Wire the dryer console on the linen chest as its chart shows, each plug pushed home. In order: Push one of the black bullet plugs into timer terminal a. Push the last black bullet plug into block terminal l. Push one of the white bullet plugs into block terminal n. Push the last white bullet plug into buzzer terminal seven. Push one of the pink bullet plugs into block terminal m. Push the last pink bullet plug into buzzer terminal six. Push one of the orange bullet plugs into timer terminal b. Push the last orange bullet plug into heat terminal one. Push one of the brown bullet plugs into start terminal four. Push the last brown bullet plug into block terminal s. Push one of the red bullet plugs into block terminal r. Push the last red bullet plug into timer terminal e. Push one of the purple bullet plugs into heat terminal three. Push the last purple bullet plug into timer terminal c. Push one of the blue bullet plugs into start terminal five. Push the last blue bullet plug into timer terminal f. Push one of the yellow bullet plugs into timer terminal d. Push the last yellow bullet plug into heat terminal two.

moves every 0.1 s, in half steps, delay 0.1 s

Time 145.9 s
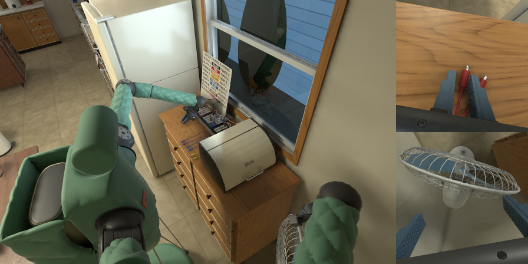C542 R564679320500600500472500596110e484602224 L445781585436577498478484596018e365688568

L498502500474498492500
hold
hold
L498498498502500500482
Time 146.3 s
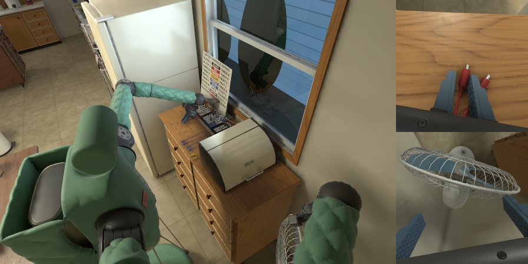C542 R564679320500600500472500596110e484602224 L445781585439578485477500597018e365688568

hold
hold
hold
hold
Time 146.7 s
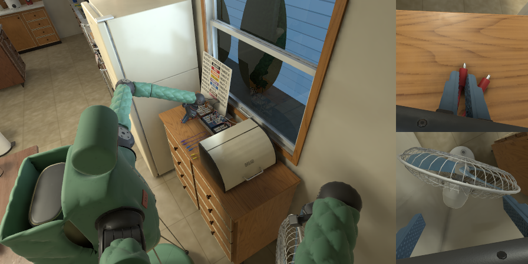C542 R564679320500600500472500596110e484602224 L445781585439578485477500597011e365688568

hold
L498478498504500494500
L498458498507498488500
L498446498511494479500
L500446496516490471500
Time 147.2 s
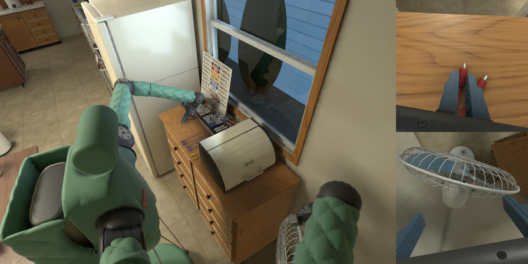C542 R564679321500600500472500596110e484602224 L445778585442580487476499597011e362685567

L504444496518490465500
L510446497518490465500e447452487
L516450495518490465500e451462485
L524454496518490465500
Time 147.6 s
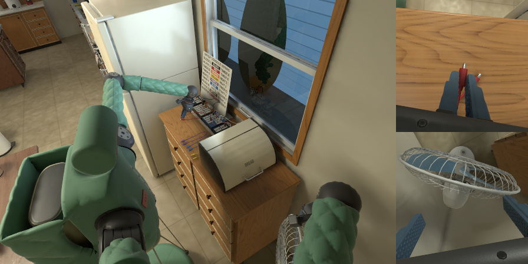C542 R564679320500600500472500596110e483603224 L446769585459591493470494595011e351673565

L532460494518490465500
L541466493518490465500
L545474493518490465500
L547480493518490465500
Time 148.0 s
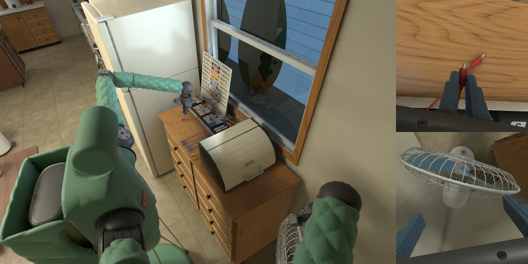C542 R564679320500600500472500596110e484603224 L453760584486599505460489591011e342666562

L549486493520490463500
L551490493520490463500
L551494491518490465500
L551494491518490465500
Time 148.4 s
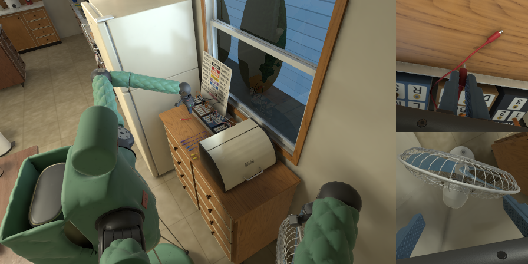C542 R564679320500600500472500596110e484603224 L463757583509598518451489586011e338663560

L553494491518490465500
L553494493518490465500
L551494493518492465500
L551496493520490463500
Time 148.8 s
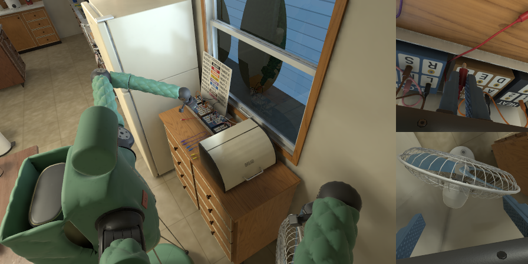C542 R564679320500600500472500596110e484603224 L474757582530590531442491581011e339664560

L551498493520490465500
L553502493520490465500
L553504493518490467500
L547512493516492471500
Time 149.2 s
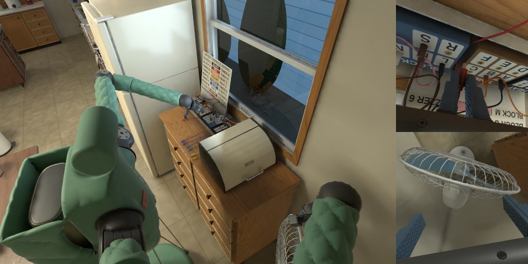C542 R564679320500600500472500596110e484603224 L485757581548575546435496576011e342667562

L530520494511496481500
L514522495
L502516496
L500506498
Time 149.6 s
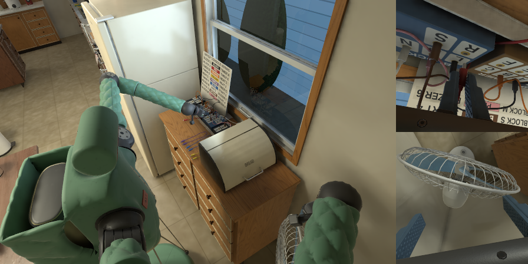C542 R564679320500600500472500596110e484603224 L492761580556564553432500573011e347673564

hold
L500498498
hold
hold
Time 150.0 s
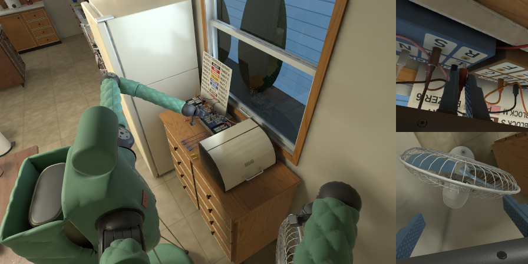C542 R564679320500600500472500596110e484603224 L492763580556564553432500573011e348673564

hold
hold
L496500498500500498500
L496504498500500496500
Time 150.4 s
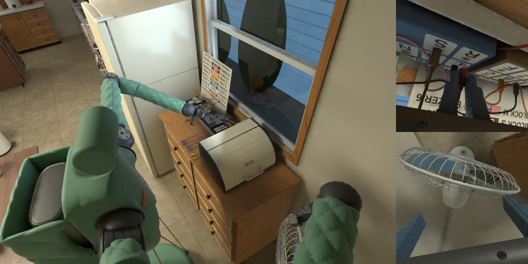C542 R564679320500600500472500596110e484603224 L493763580556564553432500573011e348673564

L496506498
L498506498
L500508496
L500508496
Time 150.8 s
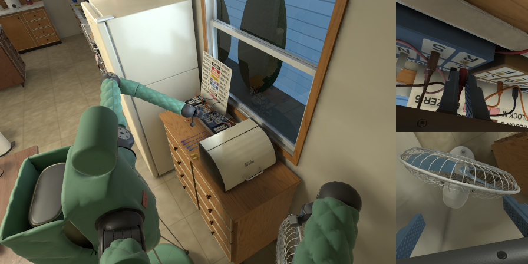C542 R564679320500600500472500596110e484603224 L492764580557563553432501573011e348674564

L498510498
L498514498500500500500
L498516498
L498520498
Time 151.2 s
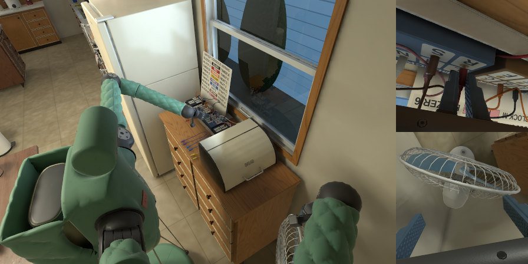C542 R564679320500600500472500596110e484603224 L492766580558562553432501573011e349674564

hold
hold
hold
L498504498
L498496498
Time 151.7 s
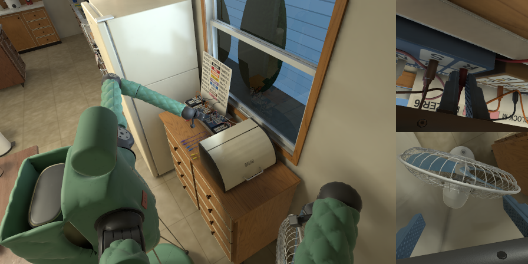C542 R564679320500600500472500596110e484603224 L492767580558561554432500573011e349675565

hold
hold
hold
hold
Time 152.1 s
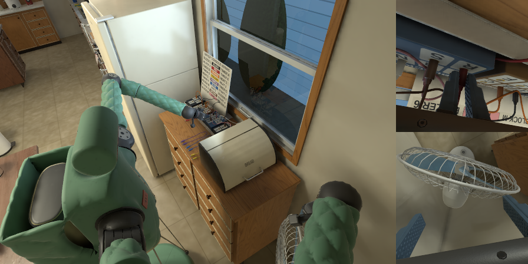C542 R564679320500600500472500596110e484603224 L492767580558562553432501573011e349675565

L496496496500500500513
hold
hold
hold
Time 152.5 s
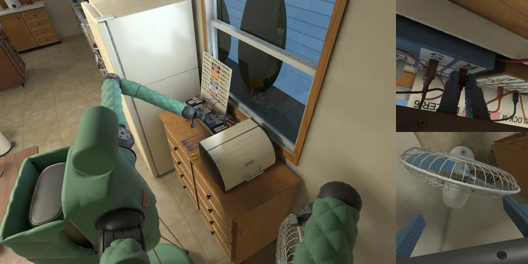C542 R564679320500600500472500596110e484603224 L492767580558562553432501573011e349675565

L498494498
hold
hold
hold
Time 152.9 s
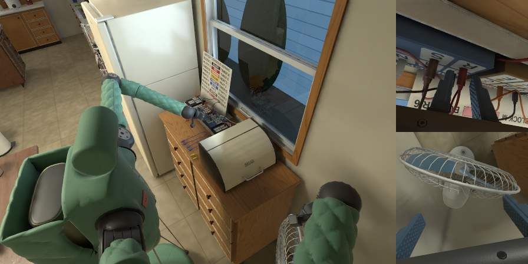C542 R564679320500600500472500596110e484603224 L492767580558562553432501573024e349674564

L489482489
L479466479500500502500
L471452476497506510500
L473452476495512520500e477484491
L475452484492516528500
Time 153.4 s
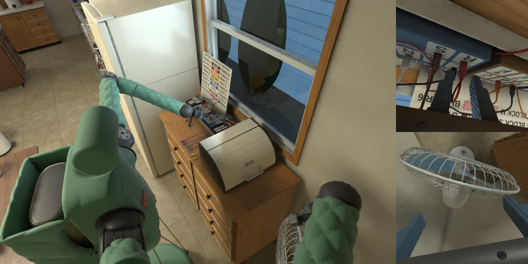C542 R564679320500600500472500596110e483603224 L489762577557564552433499574024e345671563

L481456487492518532500
L482454495490518533500
L484454499490518533500
L478454505490518533500
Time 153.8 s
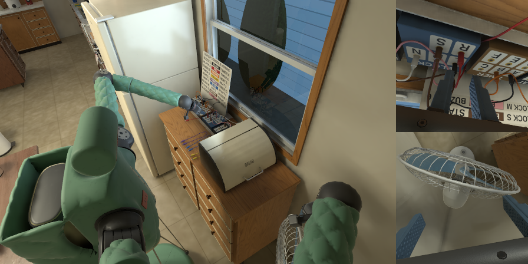C542 R564679320500600500472500596110e484603224 L485753575547578542443491582024e340667561

L471460508490518533500
L463470512490518533500
L459484515492520532500
L459498515492520532500
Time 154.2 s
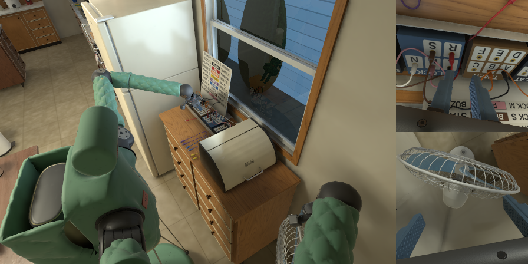C542 R564679320500600500472500596110e484603224 L479746577532590530457485589024e339664561

L459510515490518533500
L461516516490518533500
L461520516492518534500
L463522514492518532500
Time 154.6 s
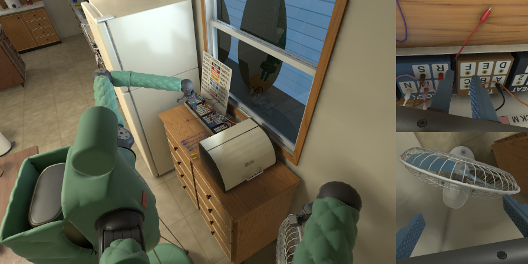C542 R564679320500600500472500596110e484603224 L471747581514597521474483595024e341665561

L463524514492518534500
L467524512492518534500
L467528512492518534500
L469530512492518534500
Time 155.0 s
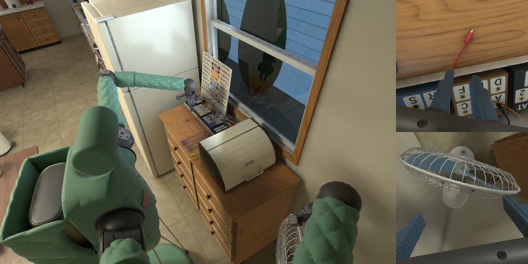C542 R564679320500600500472500596110e484603224 L464753584493599514491485598024e345668563

L473532510492518534500
L478534507492518534500
L480538505490518533500
L484538503492518532500
